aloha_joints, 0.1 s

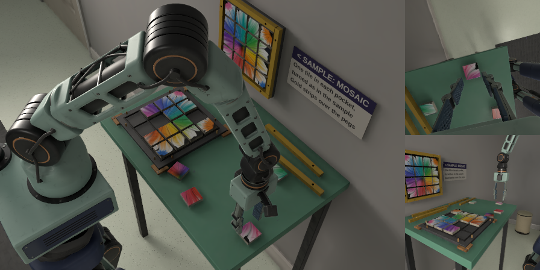R joints 49 44 16 117 -27 23 -103, 373 -246 59, 0 1 -100, -100 -1 0, 54. Torso joints 438. Base. Camera -58 -628 1035, 39 53 -75, 80 -60 0
[0.860, 0.764, 0.275, 2.040, -0.476, 0.403, -1.791, 0.39, 0.438, 0.000, 0.000, 0.000]

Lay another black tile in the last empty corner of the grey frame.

[0.853, 0.788, 0.256, 2.030, -0.493, 0.383, -1.783, 0.39, 0.438, 0.000, 0.000, 0.000]
